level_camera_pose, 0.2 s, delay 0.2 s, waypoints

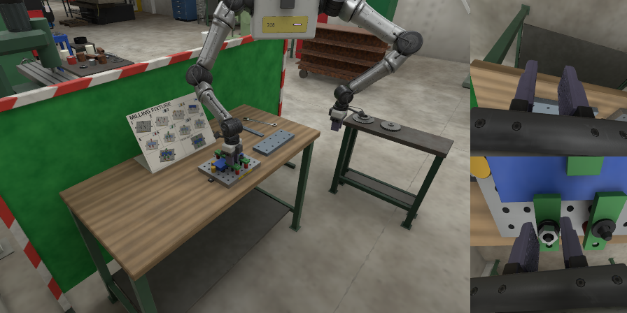R -19 768 1084, 0 100 0, 55 0 84, 28. L 513 699 1276, 0 100 0, -60 0 -80, 28. Base. Camera 1739, 0 57 82, 100 1 0
R495692521500600500555500584028 L628675569500600500440500420028 B500500500

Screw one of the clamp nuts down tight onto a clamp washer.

R495692521500600500463500593028 L628675569500600499440499420028
